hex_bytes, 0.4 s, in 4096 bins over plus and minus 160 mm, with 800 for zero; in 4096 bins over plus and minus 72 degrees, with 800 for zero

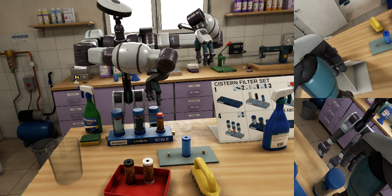R 18 344 1032, 2 100 6, -44 -4 90, 65, tips 22 15 153, 30 101 155, 6 100 155. L 289 169 1113, 0 100 -1, -28 1 96, 46, tips 21 -25 153, 30 -91 155, 5 -92 154. Base. Camera 522, -2 31 95, 100 7 0

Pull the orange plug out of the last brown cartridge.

8AF4B47737DB7E08057478008008008008008008008008008008008008008008009C2800800800800800800800800800800800800
